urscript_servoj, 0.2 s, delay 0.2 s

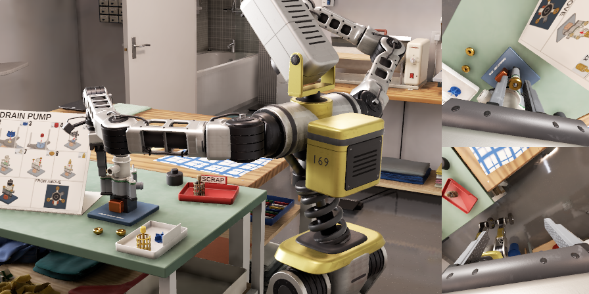R joints 145 62 -112 95 -63 115 -146, 370 -350 360, 0 0 -100, 0 -100 0, 110. L joints 87 37 -78 62 -94 99 77, 560 278 135, -4 -3 -100, 79 -61 -1, 31. Torso joints 444. Base. Camera -962 1222 704, 71 -65 -27, -68 -74 0
servoj([2.5231, 1.0900, -1.9548, 1.6550, -1.0972, 2.0036, -2.5544]) # right
rq_move(0) # right
servoj([1.5141, 0.6433, -1.3633, 1.0852, -1.6484, 1.7220, 1.3464]) # left
rq_move(183) # left
set_torso([0.444])
set_base([0.000, 0.000, 0.0000])

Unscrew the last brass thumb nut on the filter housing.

servoj([2.5229, 1.0892, -1.9549, 1.6545, -1.0970, 2.0035, -2.5543]) # right
servoj([1.5480, 0.6422, -1.3653, 1.0816, -1.6319, 1.7473, 0.4272]) # left
set_base([0.000, 0.000, 0.0004])
